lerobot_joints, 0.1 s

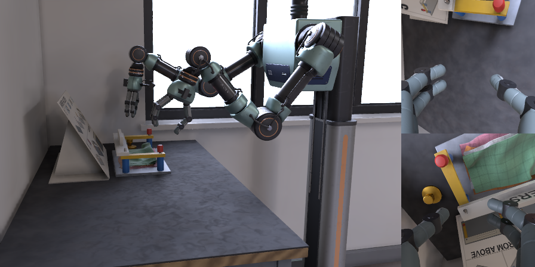R joints 52 -2 67 -2 -113 -72, 661 -218 177, 12 0 -99, 28 96 3, 51, tips 0 -35 146, 12 34 146, -12 33 147. L joints 29 -7 111 -5 -114 7, 578 201 194, 41 -4 -91, -90 -14 -40, 59, tips 0 39 146, 12 -38 146, -12 -38 147. Torso joints 706. Base. Camera 757 1500 426, -21 -96 -19, -98 22 1
{"right_j1.pos": 52.3, "right_j2.pos": -2.4, "right_j3.pos": 67.0, "right_j4.pos": -1.7, "right_j5.pos": -112.6, "right_j6.pos": -72.4, "right_grip.pos": 40, "right_thumb_x.pos": 0.0, "right_thumb_y.pos": -34.6, "right_thumb_z.pos": 145.6, "right_index_x.pos": 11.5, "right_index_y.pos": 33.7, "right_index_z.pos": 146.5, "right_middle_x.pos": -11.5, "right_middle_y.pos": 33.3, "right_middle_z.pos": 146.5, "left_j1.pos": 28.5, "left_j2.pos": -6.8, "left_j3.pos": 110.6, "left_j4.pos": -5.1, "left_j5.pos": -114.4, "left_j6.pos": 6.6, "left_grip.pos": 47, "left_thumb_x.pos": 0.0, "left_thumb_y.pos": 38.7, "left_thumb_z.pos": 145.6, "left_index_x.pos": 11.5, "left_index_y.pos": -37.8, "left_index_z.pos": 146.3, "left_middle_x.pos": -11.5, "left_middle_y.pos": -37.6, "left_middle_z.pos": 146.7, "t1.pos": 705.7, "forward.pos": 0.0, "left.pos": 0.0, "turn_left.pos": 0.0}

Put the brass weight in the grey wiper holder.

{"right_j1.pos": 52.7, "right_j2.pos": -1.2, "right_j3.pos": 66.1, "right_j4.pos": -0.7, "right_j5.pos": -112.6, "right_j6.pos": -73.6, "right_grip.pos": 36, "right_thumb_x.pos": 0.0, "right_thumb_y.pos": -29.6, "right_thumb_z.pos": 145.2, "right_index_x.pos": 11.5, "right_index_y.pos": 30.2, "right_index_z.pos": 146.5, "right_middle_x.pos": -11.5, "right_middle_y.pos": 29.8, "right_middle_z.pos": 146.5, "left_j1.pos": 28.6, "left_j2.pos": -6.9, "left_j3.pos": 110.6, "left_j4.pos": -5.3, "left_j5.pos": -114.4, "left_j6.pos": 6.6, "left_grip.pos": 47, "left_thumb_x.pos": 0.0, "left_thumb_y.pos": 39.0, "left_thumb_z.pos": 145.7, "left_index_x.pos": 11.5, "left_index_y.pos": -38.2, "left_index_z.pos": 146.3, "left_middle_x.pos": -11.5, "left_middle_y.pos": -37.9, "left_middle_z.pos": 146.8, "t1.pos": 705.7, "forward.pos": -0.2, "left.pos": -0.2, "turn_left.pos": 0.0}
